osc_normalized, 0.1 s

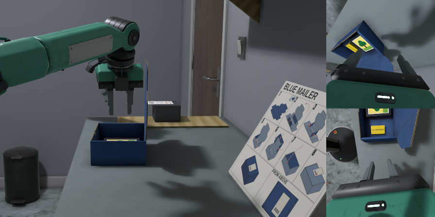R 608 -211 1049, 0 33 -94, 100 7 3, 36. L 608 187 1018, 28 -34 -90, 73 68 -3, 102. Base. Camera 595 -1290 1255, 11 98 -19, 99 -11 2

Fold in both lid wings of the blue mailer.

[0.037, 0.010, 0.013, 0.014, 0.008, -0.012, 0.35, 0.043, 0.045, 0.040, -0.010, -0.002, -0.117, -0.85, 0.000, 0.000, 0.000]
